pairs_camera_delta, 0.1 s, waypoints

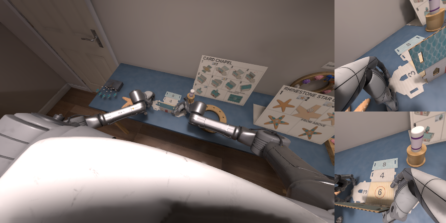R 51 -17 844, -80 31 51, 34 -46 82, 42, tips 12 11 130, 16 90 132, 7 47 80, -11 43 71. L -123 -72 904, 7 51 86, -32 83 -46, 26, tips 15 -20 123, 18 -77 124, 7 -47 69, -11 -45 61. Base. Head 18 61. Camera 763, 0 -48 -88

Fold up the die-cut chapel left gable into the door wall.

R: position x=+0 y=+5 z=+5 rotation rx=-1.4 ry=-0.2 rz=+0.1 grip=+5 thumb thumb_x=+0 thumb_y=+0 thumb_z=+1 index index_x=-4 index_y=+12 index_z=+0 middle middle_x=+0 middle_y=+0 middle_z=+0 ring ring_x=+0 ring_y=+0 ring_z=+0 | L: position x=+6 y=-10 z=-24 rotation rx=+2.2 ry=-5.7 rz=+3.9 grip=-14 thumb thumb_x=+3 thumb_y=-32 thumb_z=-11 index index_x=+5 index_y=+31 index_z=-16 middle middle_x=+0 middle_y=-2 middle_z=-1 ring ring_x=+0 ring_y=-1 ring_z=-1 | base forward=+0 left=+0 turn_left=+0.0 | head pan=-0.1 tilt=+0.0
